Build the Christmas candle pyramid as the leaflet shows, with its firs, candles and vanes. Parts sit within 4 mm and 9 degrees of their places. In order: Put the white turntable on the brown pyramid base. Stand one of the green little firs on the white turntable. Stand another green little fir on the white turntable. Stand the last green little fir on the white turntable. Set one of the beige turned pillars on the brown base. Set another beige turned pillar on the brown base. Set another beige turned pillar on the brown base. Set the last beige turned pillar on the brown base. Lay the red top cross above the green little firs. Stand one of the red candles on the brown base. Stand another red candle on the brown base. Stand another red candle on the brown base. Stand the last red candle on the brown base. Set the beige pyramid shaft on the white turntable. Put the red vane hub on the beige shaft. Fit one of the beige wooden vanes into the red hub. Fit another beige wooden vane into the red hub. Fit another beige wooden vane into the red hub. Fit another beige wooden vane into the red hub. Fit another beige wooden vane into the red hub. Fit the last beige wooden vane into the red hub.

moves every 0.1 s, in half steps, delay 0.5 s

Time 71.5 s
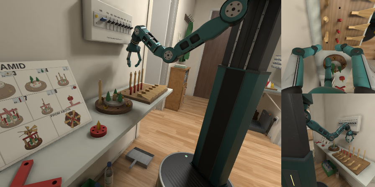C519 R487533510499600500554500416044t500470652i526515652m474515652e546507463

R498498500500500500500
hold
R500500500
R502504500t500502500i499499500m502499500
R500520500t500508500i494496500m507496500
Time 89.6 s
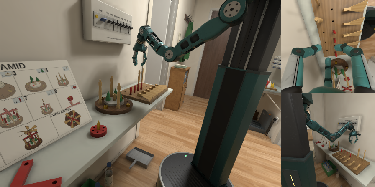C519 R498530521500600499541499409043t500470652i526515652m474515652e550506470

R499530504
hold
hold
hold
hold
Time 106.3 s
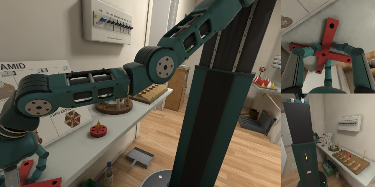C519 R435583309500600500600500510047t500469653i527516653m472516653e509509341

Ri496497500
Ri496497500
Ri496497500
Ri495497500
hold
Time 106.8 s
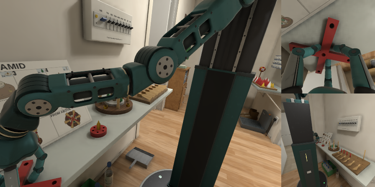C519 R435583309500600499600500510042t500469653i521512653m472516653e509509342

Ri495497500
Ri495497500
hold
Ri495497500
Rt500507498i494496497m507496498
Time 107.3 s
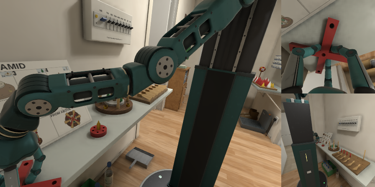C519 R435583309500600499600500510038t500469653i515509653m472516653e509509342

Rt500519493i481489487m522487490
Rt500529486i470483474m534480480
R500500500t500531484i468481470m536479476
R502484501m535480478
R502466501t500527487i471483475m532481481
R500454500t500521491i478487483m525485487
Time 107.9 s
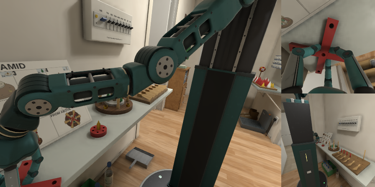C519 R435583310500600500600500510033t500469653i509505653m472516653e509509342

R499450502m525485487
R499438502498502499500t500523490i476486481m527484485
R501424504t500526488i473484478m530482483
R504404509498502501500t500529486i470483474m533480479
R506390516498504501500t500530485i469482472m534479478
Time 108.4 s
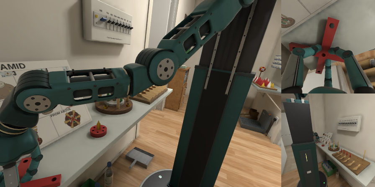C519 R435580310500600500600500510028t500471652i508505651m475515652e510511342

R509386529498508499500
R512388541500512500500
R515402558500518500500
R519420574500522500500
R525446592501526498500
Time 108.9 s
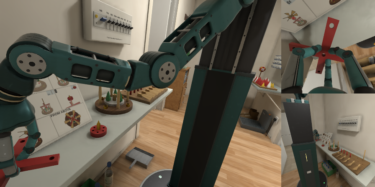C519 R436562310499600498600501509028t500471652i508505651m475515652e512513343

R529466605502530499500
R531482614502534499500
R533492617502534499500
R533496617502534499500
R532494619504534499500
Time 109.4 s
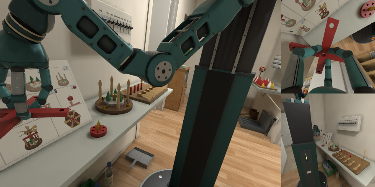C519 R439536323497600497600503496028t500471652i508505651m475515652e510513347

R532496619504534501500
R532498619504534501500
R533498617502536501500
R531498616502534501500
R530496618502534501500
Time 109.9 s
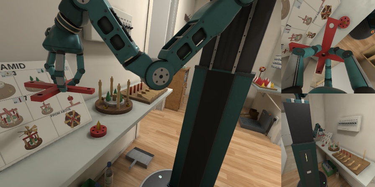C519 R448530352497600498595503468028t500471652i508505651m475515652e513518358

R531496616502534501500i470482473m534479478
R528496617502536501500i470482473m534479478
R528498617502538501500i470482473m534479478
R528496617500542500500i470482473m534479478
R531496616499544498500i470482473m534479478
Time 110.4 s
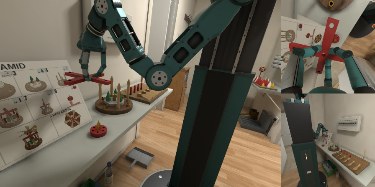C519 R456530382495600501580505440028t500471652i508505651m475515652e517522371

R532496612497548497500i470482473m534479478
R532502602497552497500i470482473m534479478
R529522578497546495500i470482473m534479478
R521538553497536495500i470482473m534479478
R512546526499520498500i470482473m534479478
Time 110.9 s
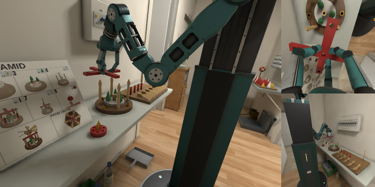C519 R463529410495600503559505420028t500471652i508505651m475515652e518522385

R504542507500508500500i470482473m534479478
R500526500i470482473m534479478
R501508498500500500500i470482473m534479478
Ri470482473m534478478
Ri470482473m534478478
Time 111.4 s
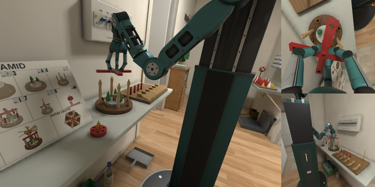C519 R471533436500600500518500402028t500471652i508505651m475515652e518519396

R500500500i470482473m533478478
R498510501502500501500i470482473m533478478
R498520501503500503500i470481473m533478478
R499520502i470481473m533478478
R499514502i470481473m533478478
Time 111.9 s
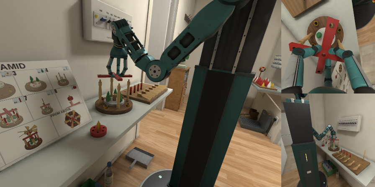C519 R472539437500600499515499401028t500471652i508505651m475514652e521521395

R502512501i470481473m533478478
R500512500i470481473m533478478
Ri470481473m533478478
Ri470481473m533478478
Ri470481473m533478478
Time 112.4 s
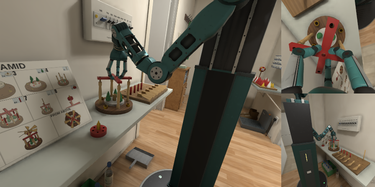C519 R472542438499600501515501401028t500471652i508505651m475515652e522522394

Ri470481473m533478478
R502500501t500523490i476485481m526483485
R500506500t500508497i491494495m510494496
R500512500t500499500i501500500m500500501
Rt500499500m499500500
Rt500499500i501501500m499501500
Rt500499499i502501499m499501499
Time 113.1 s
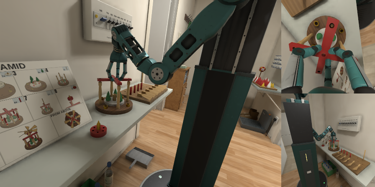C519 R472544438499600501515501401028t500471652i508505651m475515652e523523394

Rt500495500i506504500m496502500
Rt500488500i519511500m489506500
R501498498t500483500i525514500m485508500
R501484498t500490500i521512500m490506500
R500472500t500498500i512507500m496502500
R500476500t500504500m502499500
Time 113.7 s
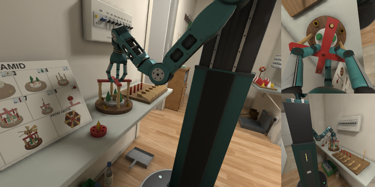C519 R472545438499600501515501401034t500468652i510506652m472516652e524523394

Rt500504500m503498500
Rm503498500
R500500500
R501498502t500502500i498499500m502499500
R509486519500498500500t500507500i493496500m506496500
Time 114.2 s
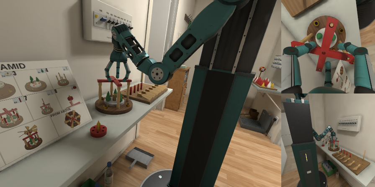C519 R472542438498600501515501401073t500453652i535520652m459523652e523523394

R516474540t500511500i490494500m510494500
R526474565498496499500t500511500i490494500m510494500
R534480582498496499500t500511500i491495500m510494500
R537492593500496500500t500503499i496498499m504497499
R536502597t500512496i485491494m516491494
R536512597500496500500t500502500i498499500m503498500
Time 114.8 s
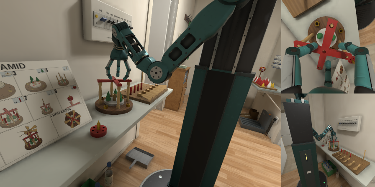C519 R472540439499600501515501401065t500459652i534520652m464521652e522522395

R536520595t500507498i491495497m509495497
R534538588502496499500t500496502i505503503m495503503
R529556578t500503499i496498499m505497498
R522574558502498501500t500497502i506503503m495503503
R513584535
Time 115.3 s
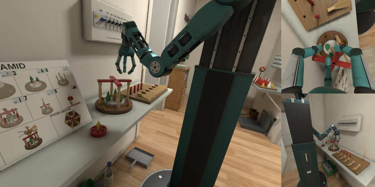C519 R481537460499600500518500402035t500473651i521512651m478513651e524518407

R507574514m495503502
R501554504
R500528500
hold
hold
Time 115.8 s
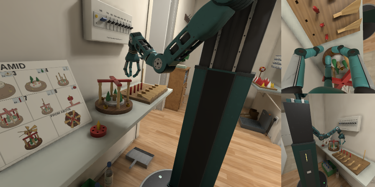C519 R489548482500600499521500402025t500477651i517510650m483510650e530516416

hold
R498520499t500505500i495497500m505497500
R498542499t500511500i490494500m510494500
R500550500t500512500i489494500m510494500
R500542500501500498500t500503499i496498498m504498498
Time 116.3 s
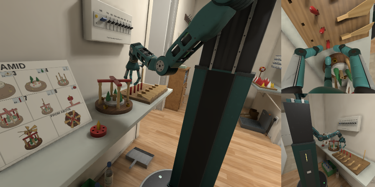C519 R490560484500600500521500402034t500475652i522513652m478513652e532518415

R500526500t500512494i484491491m516491491
Rt500503500i497498500m503498500
Rt500509497i489494495m510494495
Rt500518490i478487485m522487485
Rt500525483i469482474m530483475
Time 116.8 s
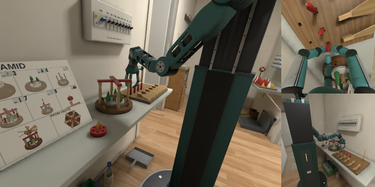C519 R489567484499600500521500402017t500484652i515508653m485509653e533518414

R500502500t500522486i473484478m527485479
Rt500520488i474485480m525485481
hold
hold
R500498500
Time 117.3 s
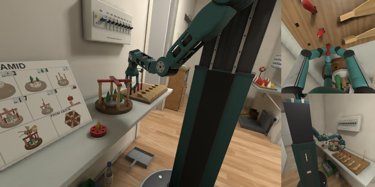C519 R490570484500600500521500402009t500487652i511506651m489506651e533519414

R500484500
R500464500
R498450499
R495440495
R488422484499500502500
R478408473
